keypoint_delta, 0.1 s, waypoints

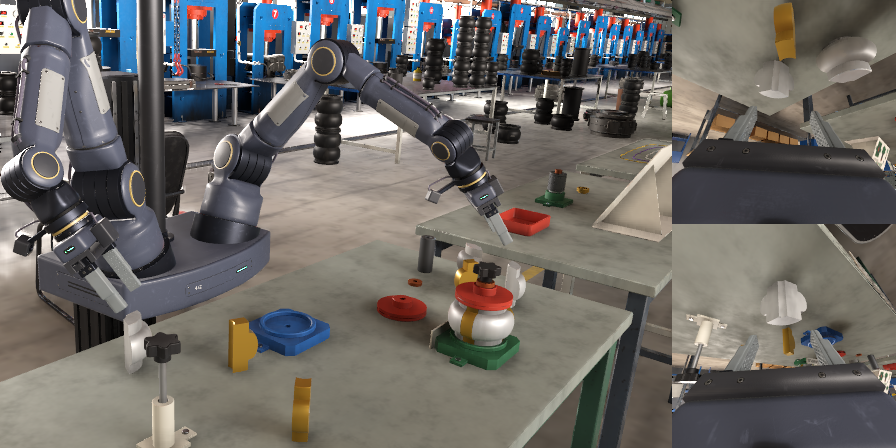R -305 427 983, 58 82 2, -3 0 100, 76. L 368 403 1354, 56 83 4, -4 -2 100, 76. Base. Camera 554, 2 29 96, 100 -6 0

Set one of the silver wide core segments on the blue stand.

R500499501500500500500500500 L514528493529490478504486479 B500500500
